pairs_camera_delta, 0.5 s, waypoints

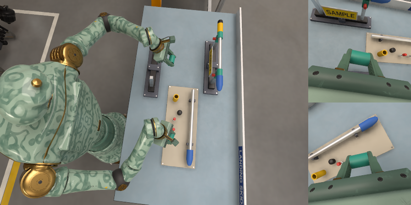R 84 176 895, 44 36 82, -36 91 -20, 40. L 97 -223 958, 61 34 71, -23 94 -26, 40. Base. Camera 1933, 0 -28 -96

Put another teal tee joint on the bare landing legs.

R: position x=-42 y=-174 z=-4 rotation rx=-7.6 ry=+9.5 rz=-10.7 grip=-10 | L: position x=+0 y=+0 z=-1 grip=-10 | base forward=+0 left=+1 turn_left=+0.0
